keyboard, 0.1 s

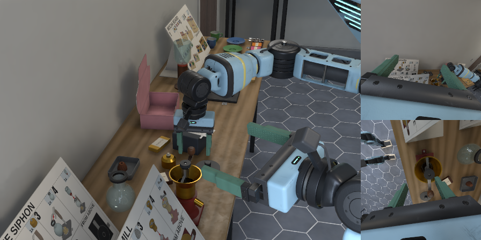R 29 746 1126, 0 100 0, -99 0 15, 70. L 74 392 586, -75 7 65, 64 -16 75, 110. Base. Camera 1792, -1 50 87, 100 2 0

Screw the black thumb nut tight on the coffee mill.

R> d20 r9 s1 q3
